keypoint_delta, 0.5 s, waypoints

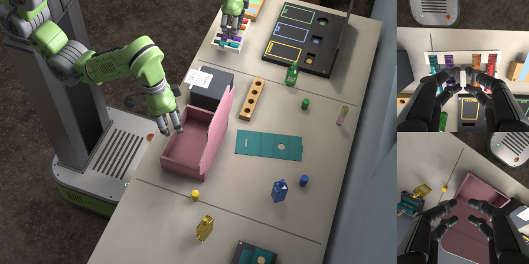R -68 1069 728, 23 97 -9, -17 13 98, 20, tips 18 -18 147, 18 18 147, -18 18 147, -18 -18 147. L 118 1193 1218, 1 100 0, 36 0 93, 6, tips 19 11 146, 18 -11 146, -18 -9 146, -18 10 146. Base. Camera 2094, 0 83 55, 100 0 0

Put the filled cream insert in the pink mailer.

R500500500499500504501499496i500500500m500500500r500499500 L500462499497500495501500507t499479489i500531482m500528484r500471484 B500500500
